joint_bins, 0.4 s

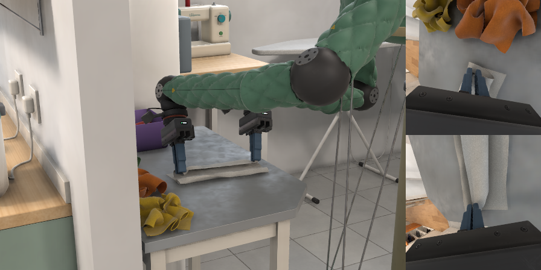R joints -12 3 -23 119 23 -83 17, 484 39 34, 17 52 -83, 18 -85 -50, 2. L joints 52 21 -86 88 42 -107 78, 700 67 34, 3 51 -86, 18 -85 -50, 8. Torso joints 892. Base. Camera 1019 1442 560, -25 -92 -30, -96 27 -2

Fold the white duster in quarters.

129 127 125 130 122 125 130 0 128 131 130 132 129 130 128 16 128 128 128 128
